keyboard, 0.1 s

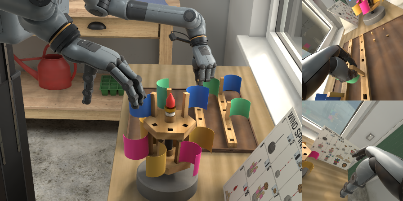R -69 433 832, 21 98 -7, 93 -22 -29, 96, tips 17 -13 122, 29 106 123, 6 107 125, -18 107 121. L 189 716 1492, -1 100 -6, -38 5 93, 0, tips 15 -35 123, 24 -56 125, 6 -44 66, -13 -41 58. Base. Camera 812, 1 47 88, 100 -2 0

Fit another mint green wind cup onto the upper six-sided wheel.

L> r12 s1 middle 0 0 -2
